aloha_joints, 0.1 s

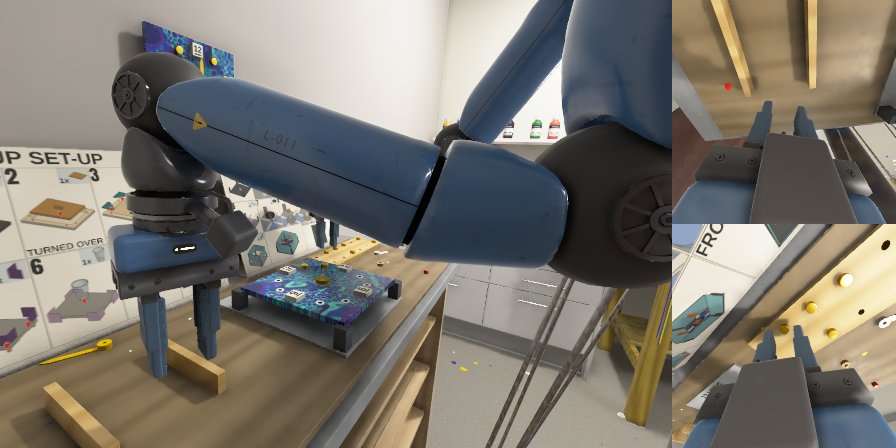R joints 4 25 64 0 -89 28, 583 -251 904, 0 0 -100, -53 -85 0, 28. L joints 15 -3 110 0 -107 -34, 398 304 948, 0 0 -100, -32 -95 0, 34. Torso joints 816. Base. Camera 141 466 1136, 49 -85 -21, -86 -51 5
[0.270, -0.060, 1.922, 0.001, -1.861, -0.599, 0.36, 0.070, 0.438, 1.123, 0.002, -1.561, 0.493, 0.29, 0.816, 0.000, 0.000, 0.000]

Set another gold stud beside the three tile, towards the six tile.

[0.270, -0.060, 1.922, 0.001, -1.861, -0.599, 0.36, 0.072, 0.442, 1.104, 0.002, -1.545, 0.491, 0.29, 0.816, 0.000, 0.000, 0.000]
